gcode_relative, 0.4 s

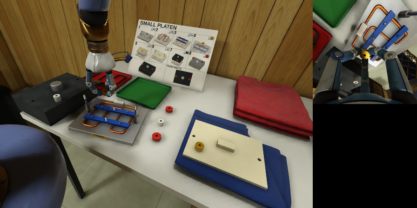R 477 81 101, 1 0 -100, -96 -28 -1, 19, tips 0 -18 146, 15 9 146, -15 9 146. Camera 109 -271 416, 74 30 -60, 42 -90 7

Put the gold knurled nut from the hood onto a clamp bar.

G91 G1 X-1.8 Y-30.0 Z-3.2 A0.1 B0.2 C14.9 S4.8
